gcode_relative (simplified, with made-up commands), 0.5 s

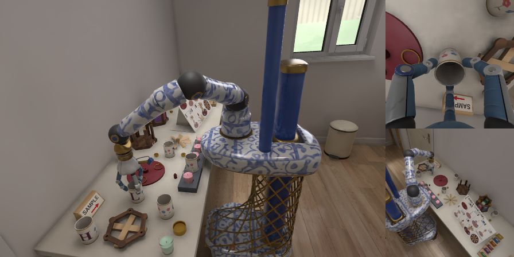R 475 320 888, -3 1 -100, 24 97 1, 55, tips 0 -36 147, 31 18 147, -29 17 147. Base. Camera 60 932 1491, 20 -87 -46, -98 -18 -8

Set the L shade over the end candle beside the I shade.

G91 G1 X0.0 Y0.2 Z10.7 A0.0 B0.0 C0.0 S37.9
M100 (thumb) 0.0 5.4 -1.5
M100 (index) -6.5 -3.1 -2.5
M100 (middle) 5.9 -3.5 -1.8
